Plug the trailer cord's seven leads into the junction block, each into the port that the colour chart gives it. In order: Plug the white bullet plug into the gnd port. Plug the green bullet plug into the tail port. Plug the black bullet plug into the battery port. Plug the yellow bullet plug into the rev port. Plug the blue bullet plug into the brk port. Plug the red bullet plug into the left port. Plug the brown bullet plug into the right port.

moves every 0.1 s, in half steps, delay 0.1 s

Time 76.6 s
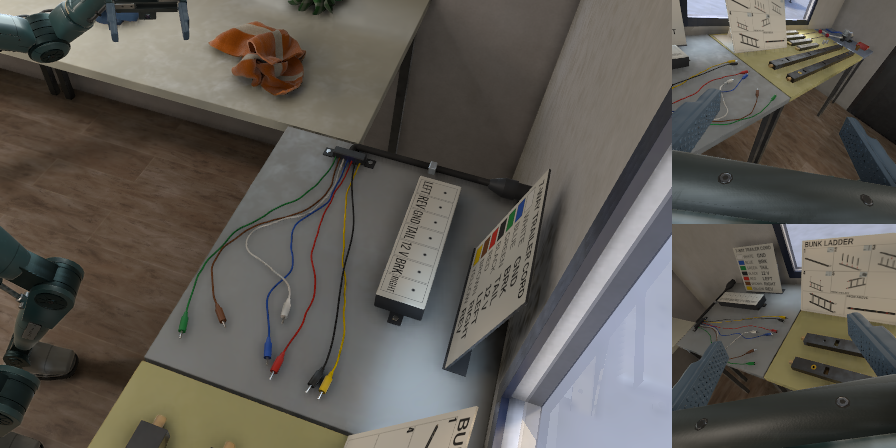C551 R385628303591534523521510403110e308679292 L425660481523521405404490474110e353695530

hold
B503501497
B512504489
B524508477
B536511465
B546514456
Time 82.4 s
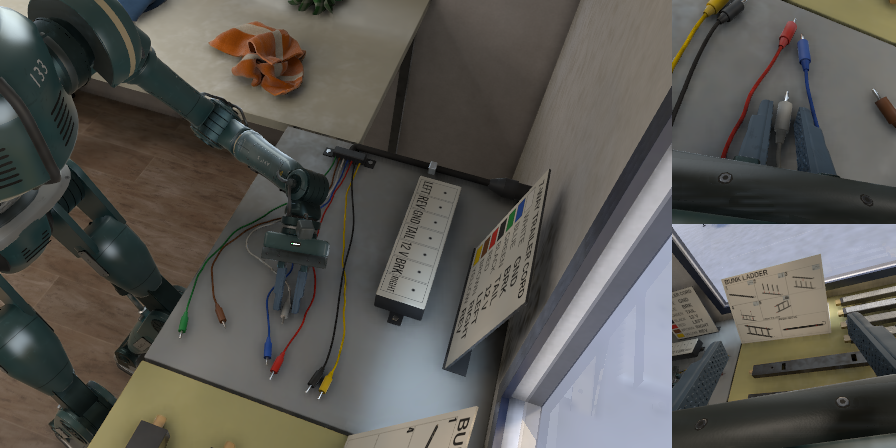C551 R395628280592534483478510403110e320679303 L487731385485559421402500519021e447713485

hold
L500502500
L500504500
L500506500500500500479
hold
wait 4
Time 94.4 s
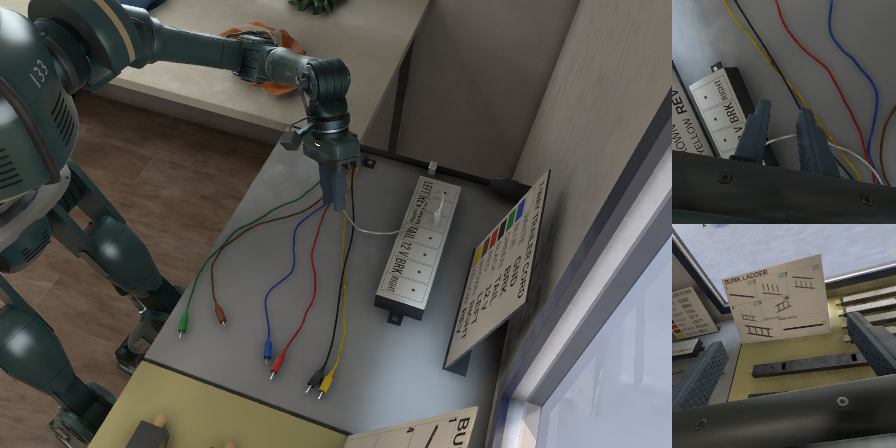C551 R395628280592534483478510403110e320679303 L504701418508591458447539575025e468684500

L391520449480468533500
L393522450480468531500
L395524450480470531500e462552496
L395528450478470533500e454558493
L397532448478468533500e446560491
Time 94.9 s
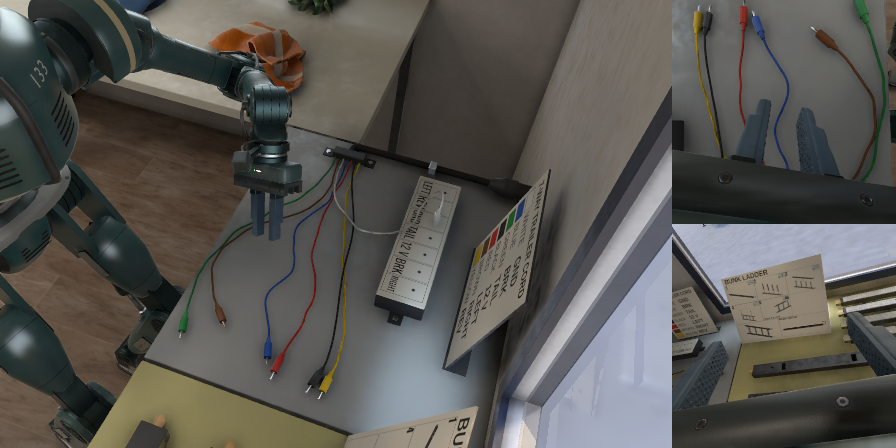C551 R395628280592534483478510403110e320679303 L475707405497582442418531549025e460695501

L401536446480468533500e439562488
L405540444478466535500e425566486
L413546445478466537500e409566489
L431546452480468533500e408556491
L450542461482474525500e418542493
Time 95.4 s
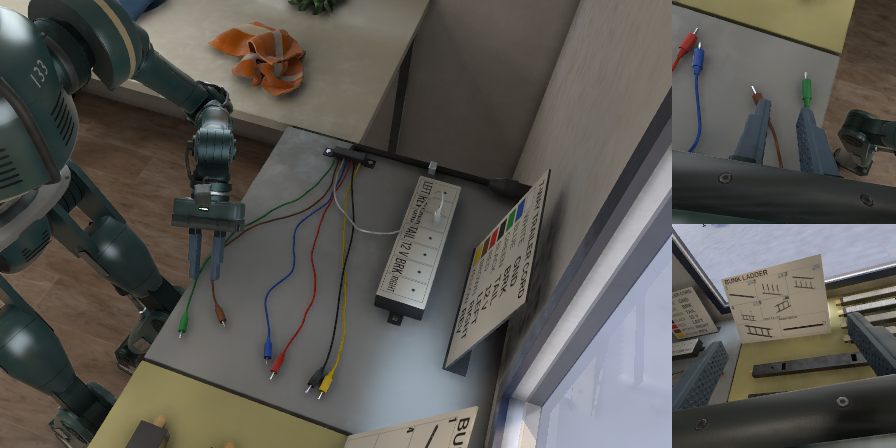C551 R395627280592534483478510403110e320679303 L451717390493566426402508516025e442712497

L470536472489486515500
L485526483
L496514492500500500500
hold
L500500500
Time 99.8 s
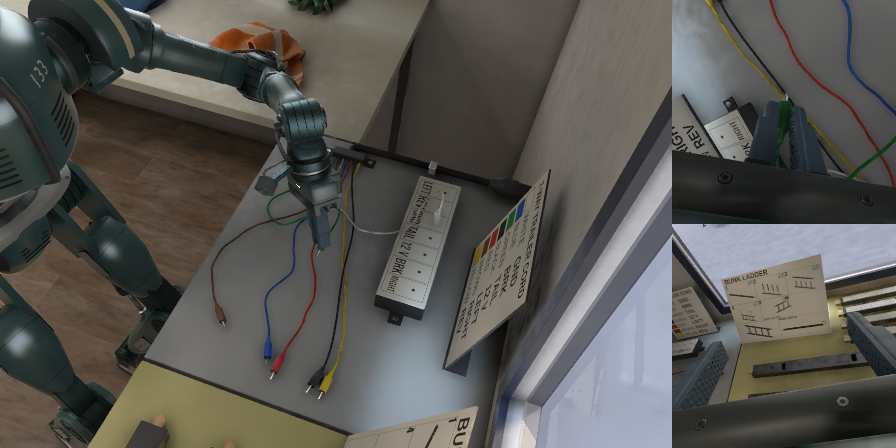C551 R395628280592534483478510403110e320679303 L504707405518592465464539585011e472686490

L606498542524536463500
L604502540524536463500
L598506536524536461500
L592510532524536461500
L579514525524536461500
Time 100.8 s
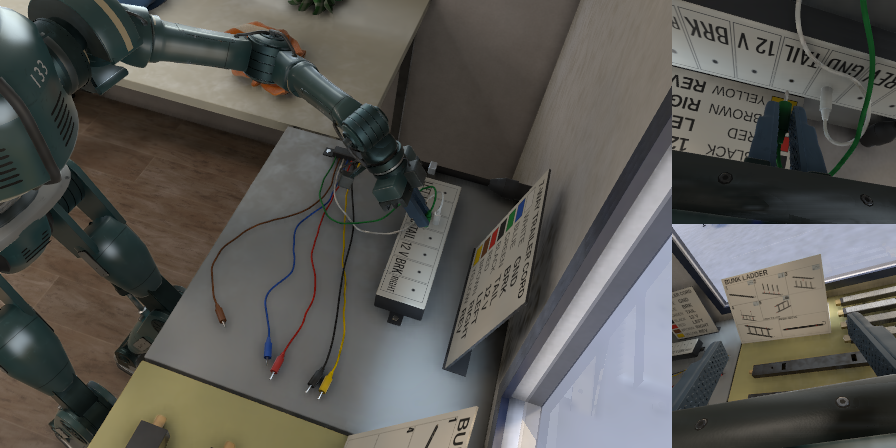C551 R395628280592534483478510403110e320679303 L549711421555580479533502594011e475678492

L508508498
hold
hold
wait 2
L500506500
L500510500
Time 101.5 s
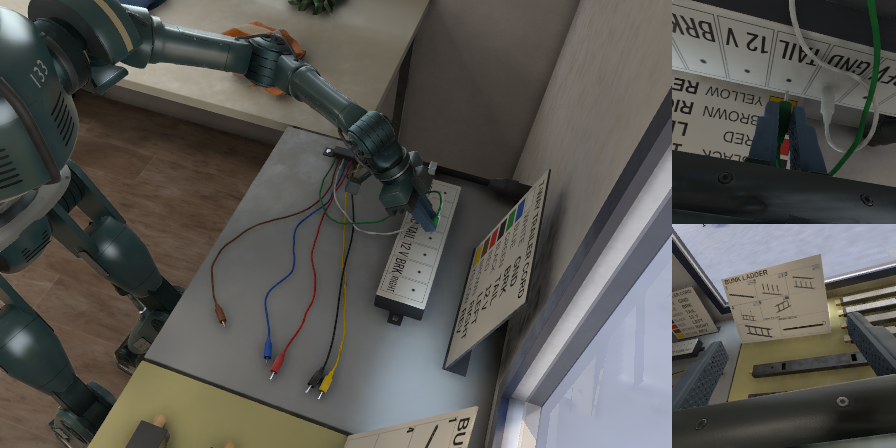C551 R395628280592534483478510403110e320679303 L552714420557579478535500594011e475678491

L500512500
L500510500
L500508500
L500506500
L500506500
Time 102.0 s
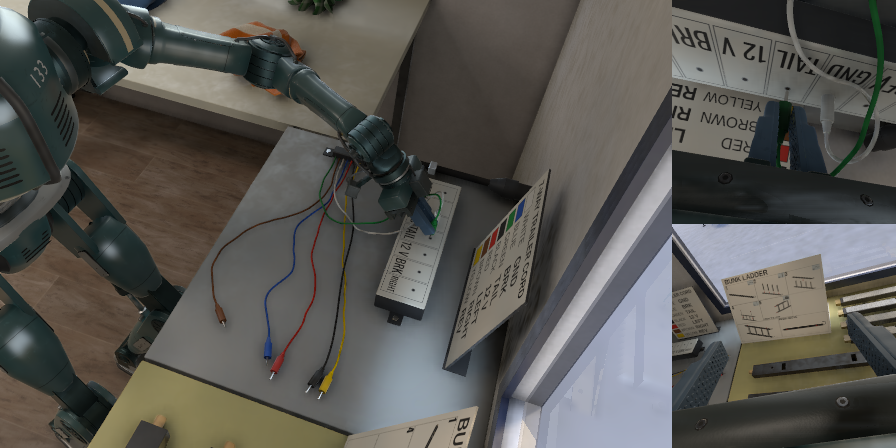C551 R395628280592534483478510403110e320679303 L552716420557579478535500594011e474679491

L500506500
L500510500500500502500
L500512500
L498510502502500502500
L498506502
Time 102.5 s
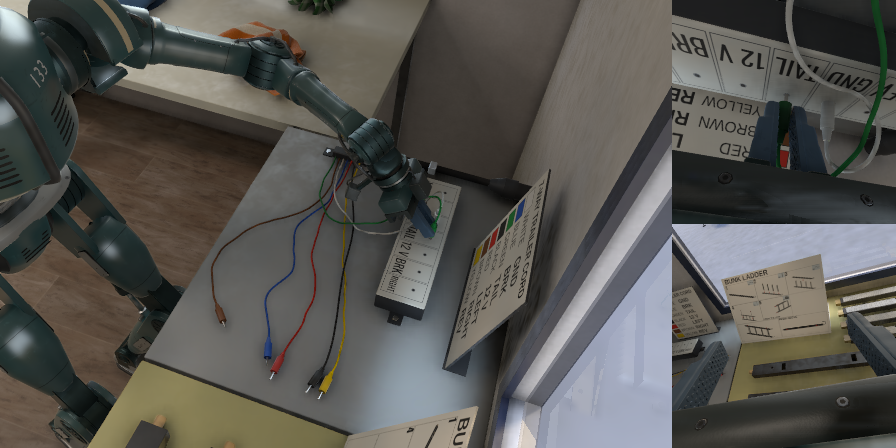C551 R395628280592534483478510403110e320679303 L553718420557579478535501594011e474680491

hold
hold
L498510502
L498516502502500502500
L496524502502500504500
L496532504
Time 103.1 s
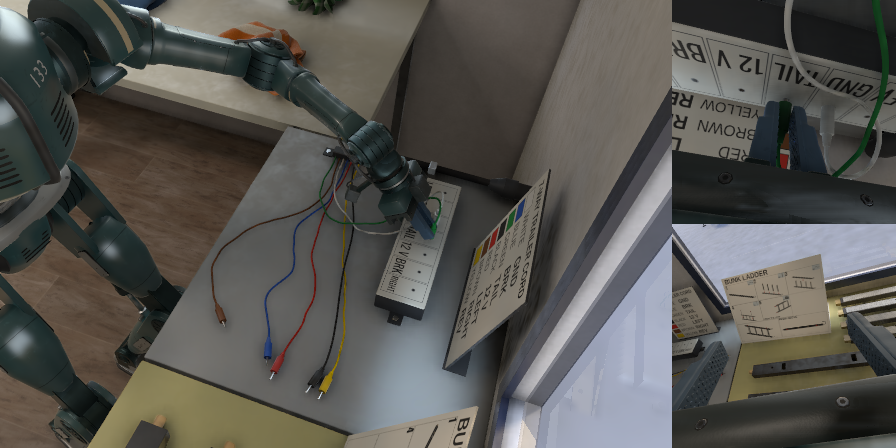C551 R394628280592534483478510403110e320679303 L553720420557579478535500594011e474680491

L494538504504500506500
L494542506
L494546506505500510500
L494550506
hold
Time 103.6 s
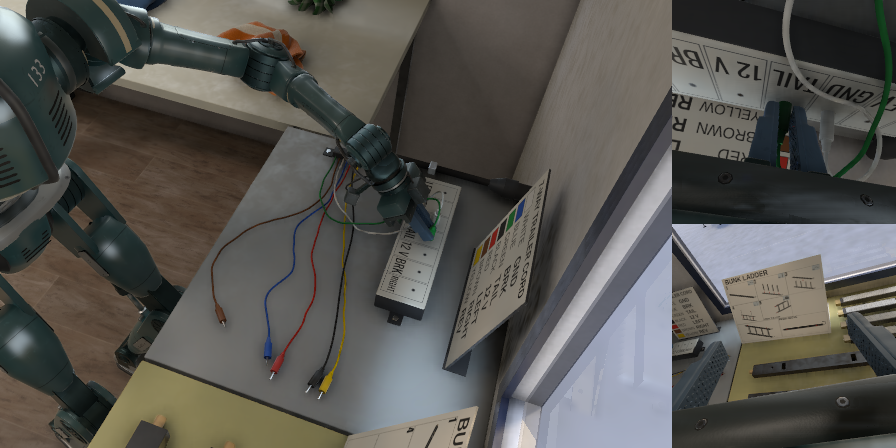C551 R394628280592534483478510403110e320679303 L552721420558578478535501594011e474681491

hold
L496538504506500508500
L496524502504500506500e498510494
L498514502
L498506500502500504500
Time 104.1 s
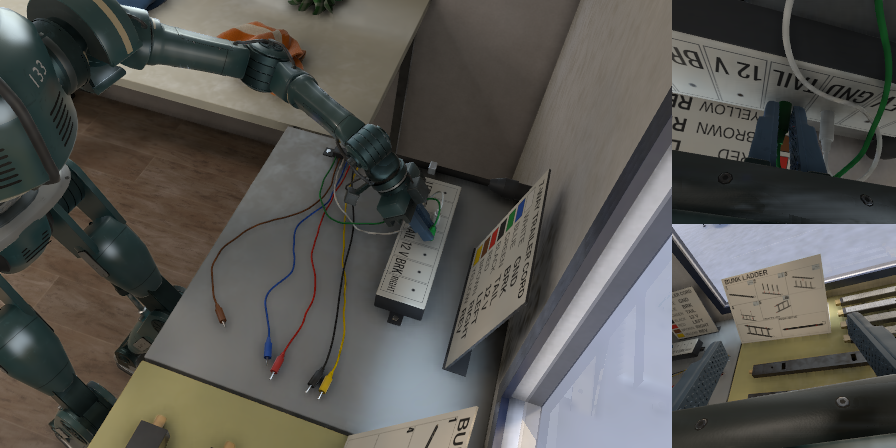C551 R394628280592534483478510403110e320679303 L552721420558578478535500594011e473681491

L500500500
L500496498
L500496498500500500500
hold
hold
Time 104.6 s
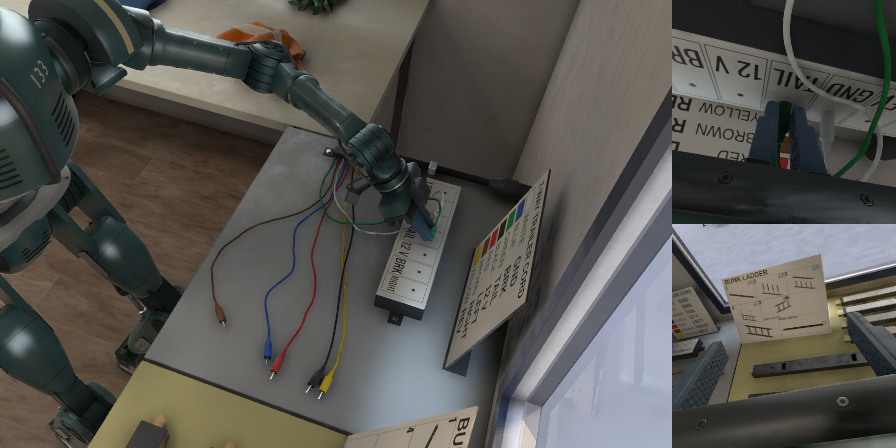C551 R395628280592534483478510403110e320679303 L553721420557579479535500594011e474681490

L500500500
L498502500500502500514
L498504500
L500504500500500502500
L500502502
hold
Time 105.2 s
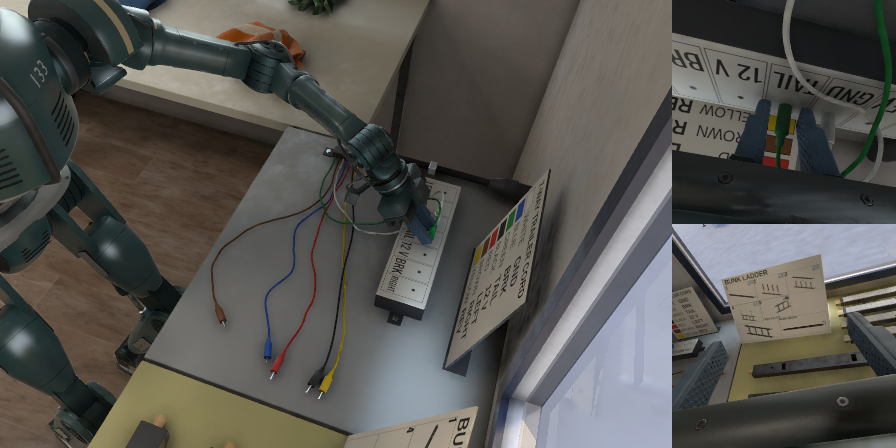C551 R395627280592534483478510403110e320679303 L552721420556580478536500593025e474681491

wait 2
L496492502
L490478505
L480458507500498502500
L469446508498494508500
L462444504491484523500
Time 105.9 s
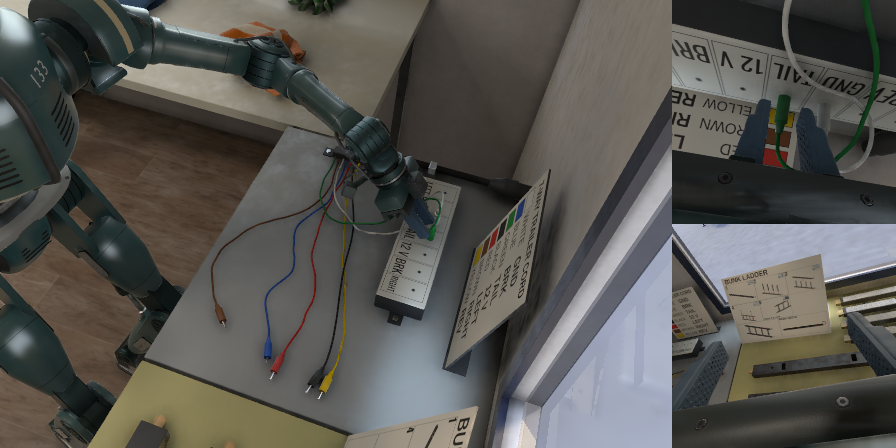C551 R395628280592534483478510403110e320679303 L550716421556580478535501594025e474679493

L460448498486476537500
L461456488485472545500
L459464482485470547500
L458474473483468547500
L456480465483470545500
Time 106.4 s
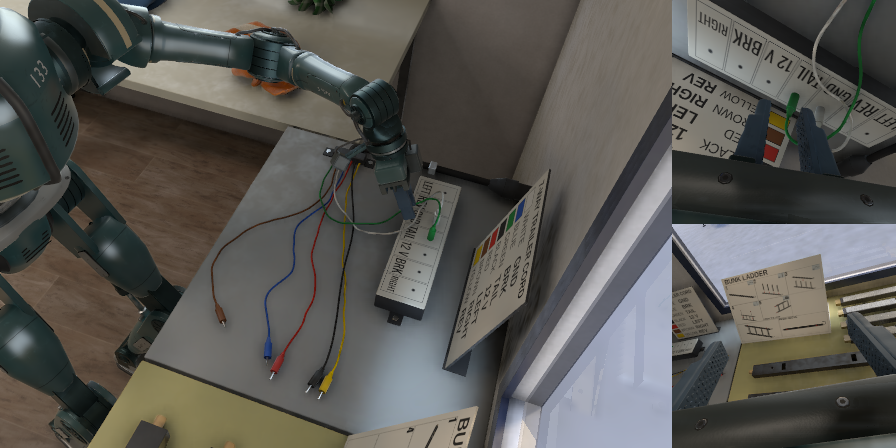C551 R395628280592534483478510403110e320679303 L539704420533592478511520597025e477674489

L455488455485470545500
L455494447485470545500
L454502439483470543500e503514448
L452508431483470543500e497522448
L450518425483470545500
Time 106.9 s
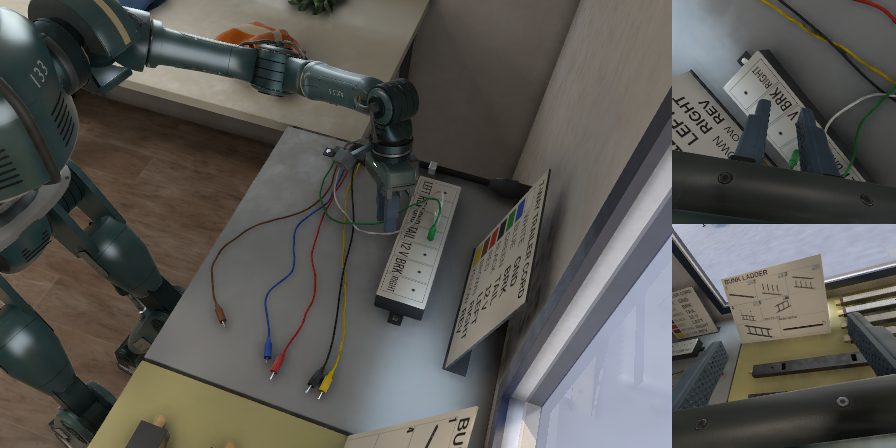C551 R395628280592534483478510403110e320679303 L529701409504595469477531592025e479675477

L451524419485470545500
L451528413485470545500
L451532409483470543500
L455538411483470543500
L457540411483470545500
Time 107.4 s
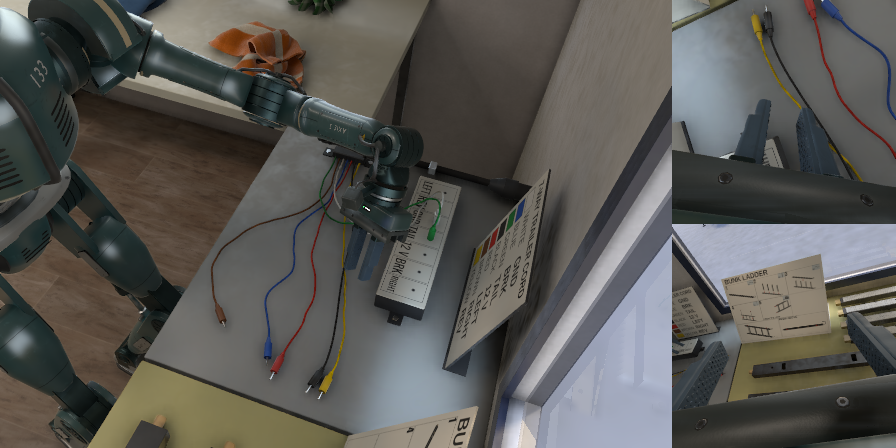C551 R395628280592534483478510403110e320679303 L515707385475583451438525574025e477681463

L459544415483470545500
L462548424483470543500
L472548438486474535500
L479544451490480527500
L486534467493490516500
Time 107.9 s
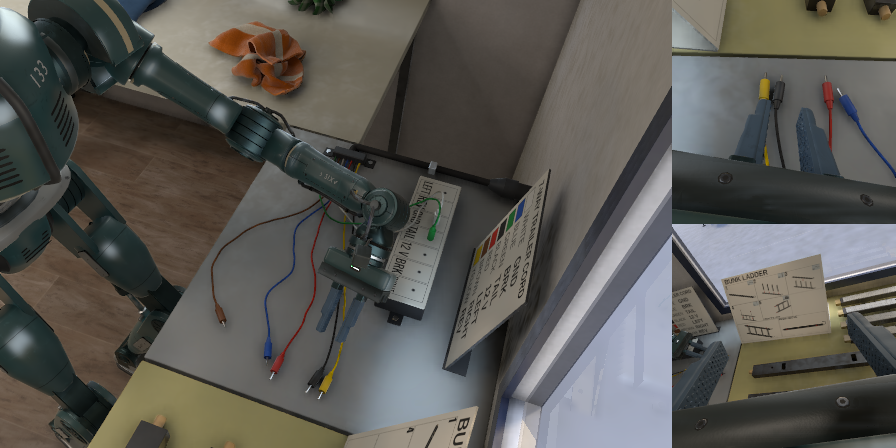C551 R395628280592534483478510403110e320679303 L505719364461561431415504552025e470691452

L491524481
L494512494
hold
hold
hold
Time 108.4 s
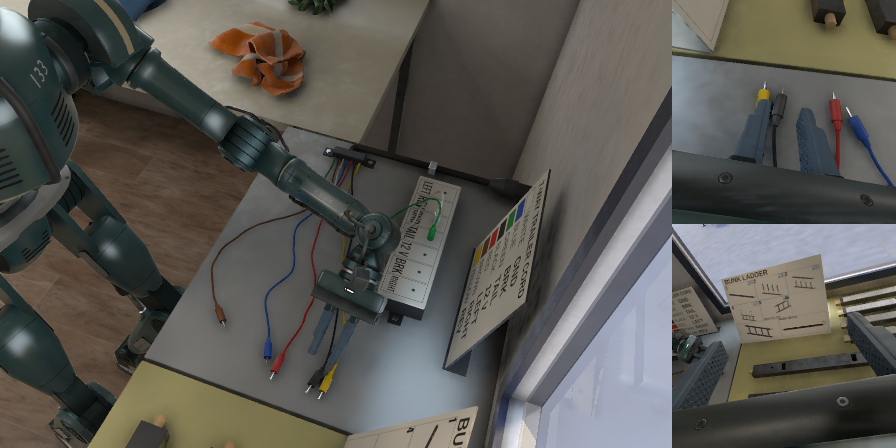C551 R395628280592534483478510403110e320679303 L502724359460556428412500548025e468693449

L496500494
L491502487
L481502477500498500500e489510485
L476504469
L474508466500498500500
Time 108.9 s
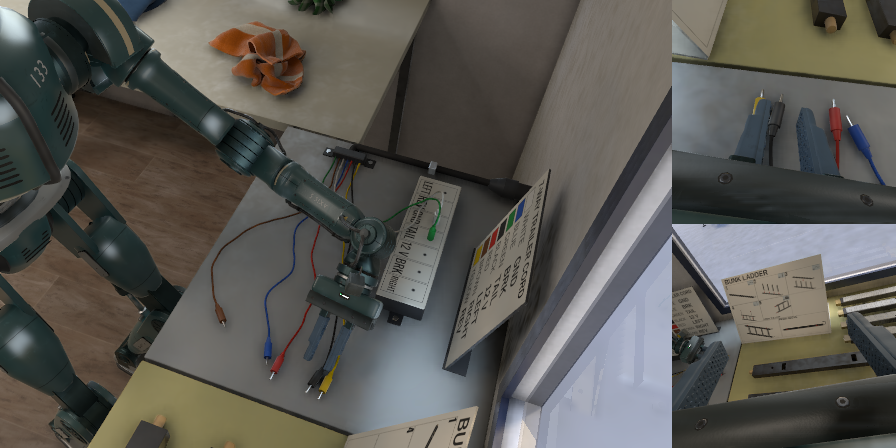C551 R395628280592534483478510403110e320679303 L500725355461556427412500548025e467694447

L476512469
L481516477500498500500
L489518485
L496518494
L500516498
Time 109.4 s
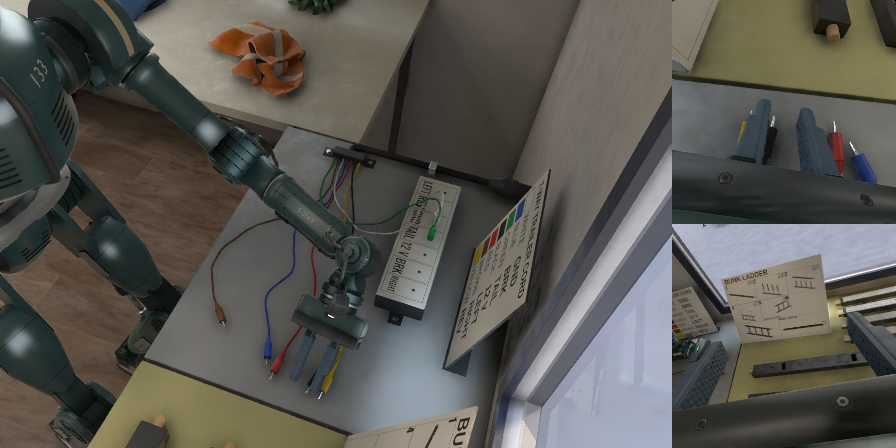C551 R395628280592534483478510403110e320679303 L495728349462556427411500546025e464696444

L504512500500502500500
L506510500500504500500
L512508503502506500500
L518510507502508500500
L521510511502508500500
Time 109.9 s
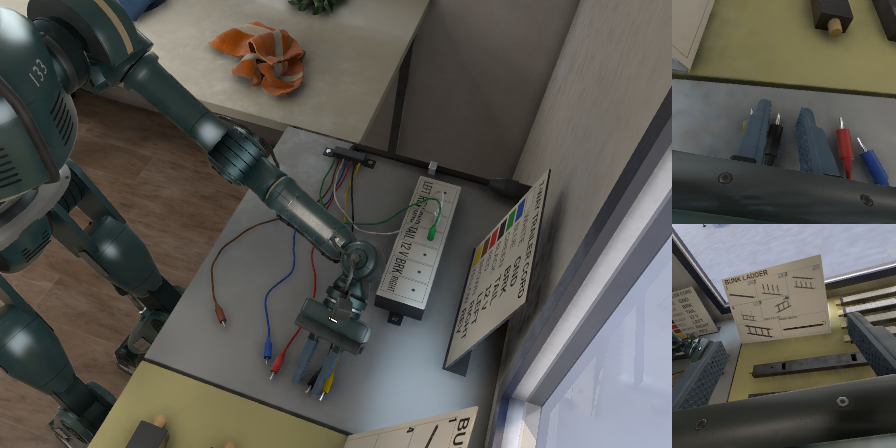C551 R394627280592534482478510403110e320679303 L496730349459556428413500550025e464693440

L519512515502506500500
L515512517
L511514517
L509514515504500500500
hold
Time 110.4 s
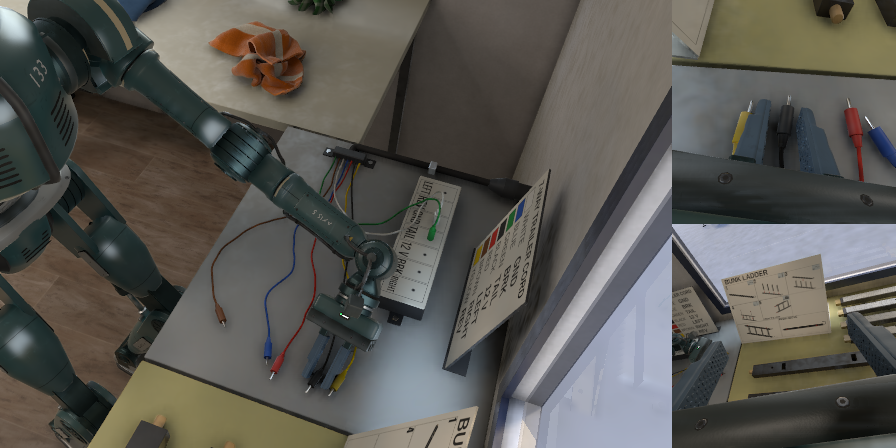C551 R395628280592534483478510403110e320679303 L500731352456556430415500553025e467688437

hold
hold
L500502504502498500500
L498502506502496500475
L498502506
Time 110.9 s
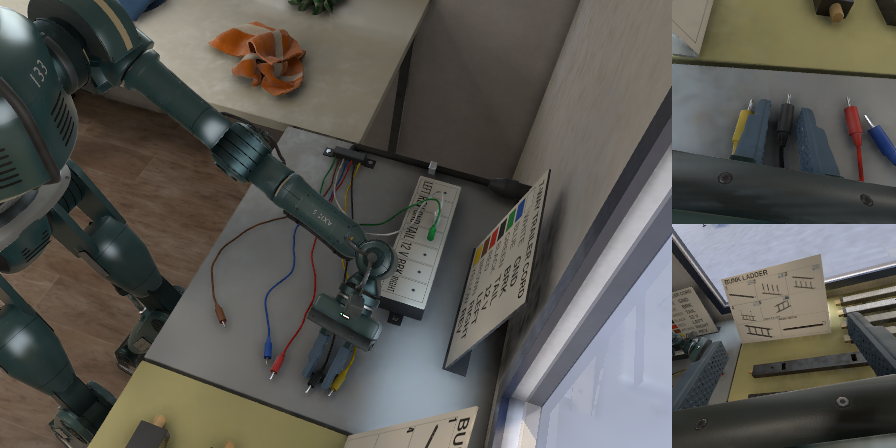C551 R395628280592534483478510403110e320679303 L500731352456556430415500553026e467688438

hold
L498502502
hold
hold
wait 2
L500492502500502500500
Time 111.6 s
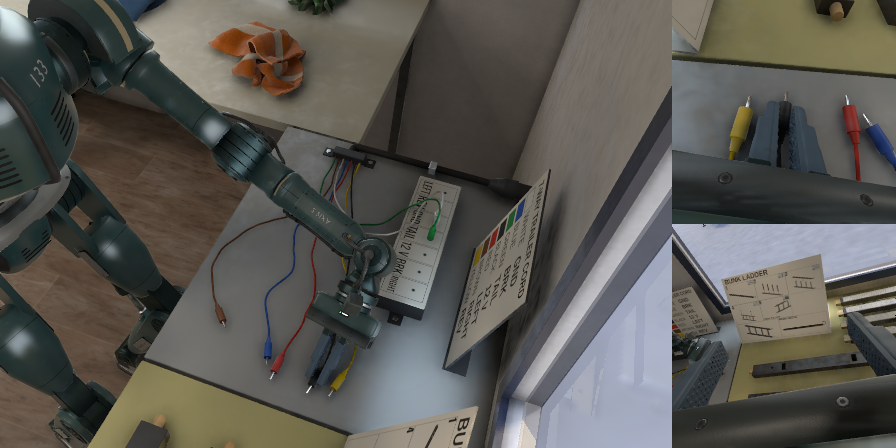C551 R395628280592534483478510403110e320679303 L500731353457557430415500552011e466690440

L502478504502504496500
L508462508505510484500
L515454515510520471500
L524450527512526461500
L532448538515530457500
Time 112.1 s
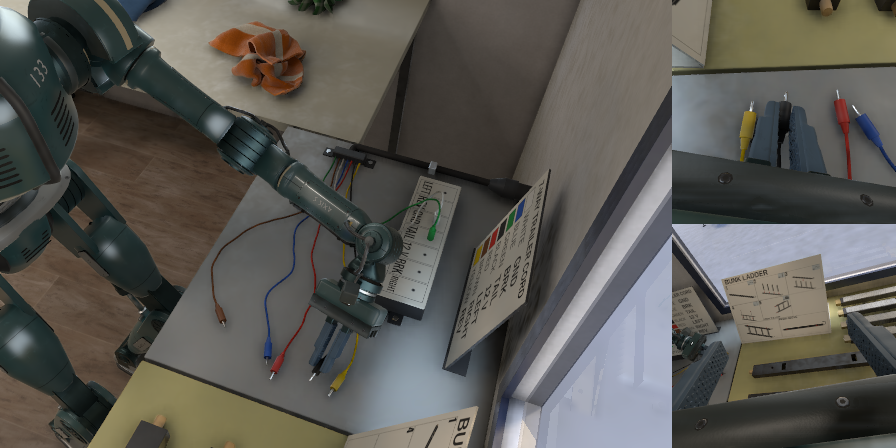C551 R395628280592534483478510403110e320679303 L502723356459567437421509561011e469687442

L539452550515532455500
L545454559515532453500
L548460567515532455500
L552466573517532455500e520476537
L556472577517532455500
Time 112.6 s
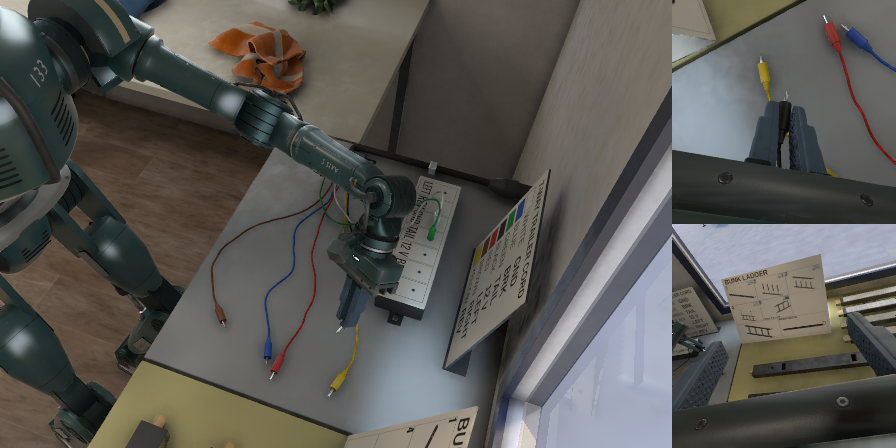C551 R395628280592534483478510403110e320679303 L513711371478588458450527582011e476678449

L557476580515532453500
L559480580515532453500
L559486578515530455500
L558492576515530455500
L558498572515532455500
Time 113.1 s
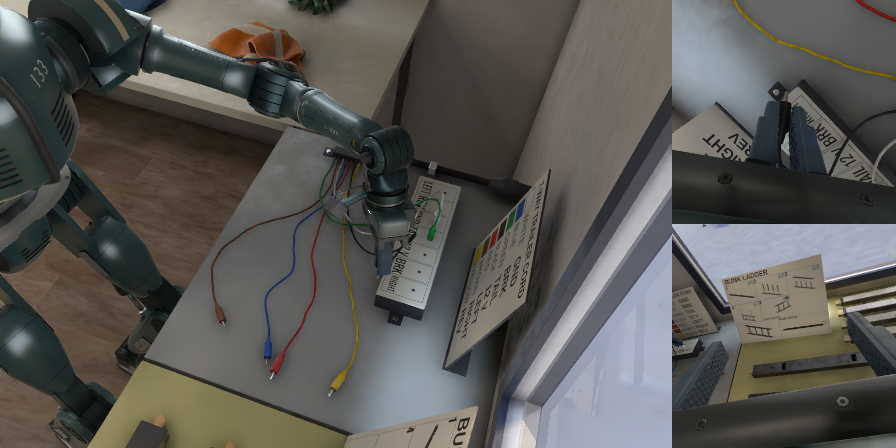C551 R395628280592534483478510403110e320679303 L528706392508596474489527596011e480673463

L554504565517532455500
L553510557517530453500e493510558
L547516549515530453500
L542520539513530457500
L537522526512524467500
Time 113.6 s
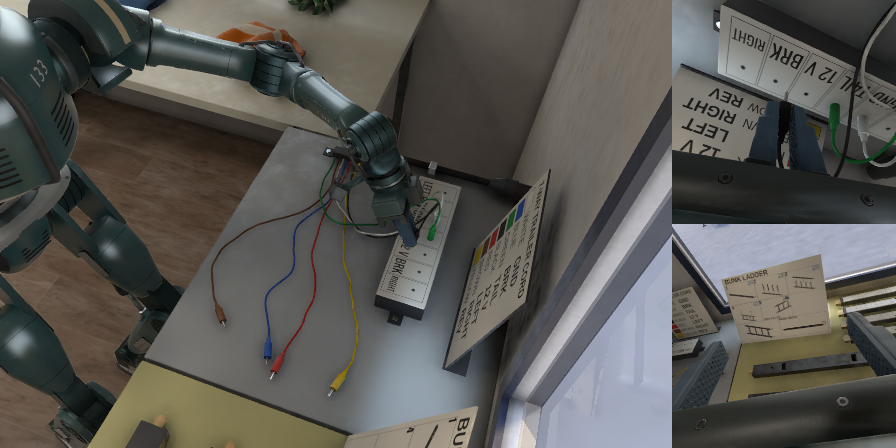C551 R395628280592534483478510403110e320679303 L542708408542588480525510596011e479674479

L533524516507516476500
L526522506503508488500
L518518501
L508510498
hold
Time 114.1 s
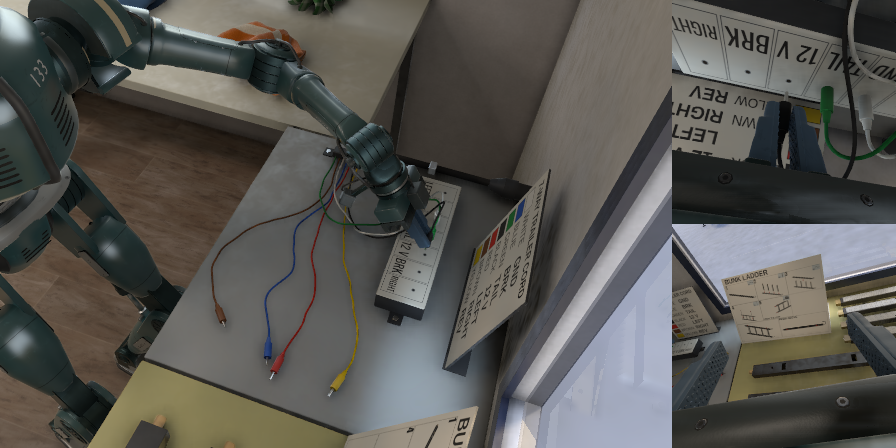C551 R395628280592534483478510403110e320679303 L549714411553582479536501593011e477676484

hold
L500506500
L500510500
L500512500
L500510500
L500508500
